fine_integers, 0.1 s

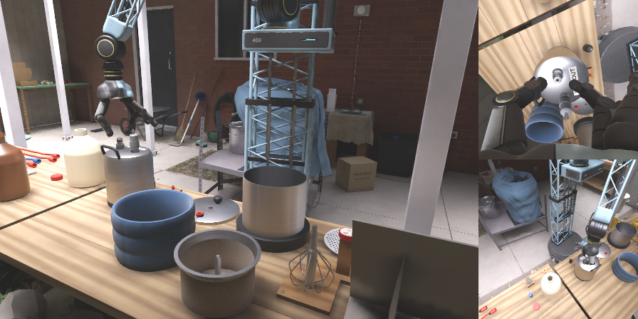R 542 -466 271, 0 0 -100, -84 54 0, 41, tips 0 -33 176, 30 124 157, 0 31 178, -30 124 157. Camera 1492 297 507, -91 -29 -29, -31 95 1
54173,-46636,27082,15026,-27585,-71,4148,0,-3348,17603,3034,12440,15672,0,3129,17783,-3034,12441,15672

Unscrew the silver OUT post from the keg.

54254,-46573,25367,11649,-29086,-35,4198,0,-3392,17613,3034,12518,15671,0,3163,17791,-3034,12518,15671
